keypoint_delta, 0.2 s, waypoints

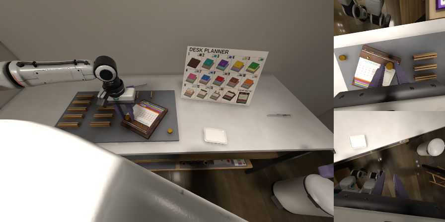R 406 310 50, 0 100 0, 91 0 -41, 30. L -190 457 324, -1 100 0, -100 -1 -2, 34. Base. Head 24 52. Camera 1342, 0 78 62, 100 0 0

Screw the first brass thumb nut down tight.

R500500500 L500500500506500476494500524 B500500500
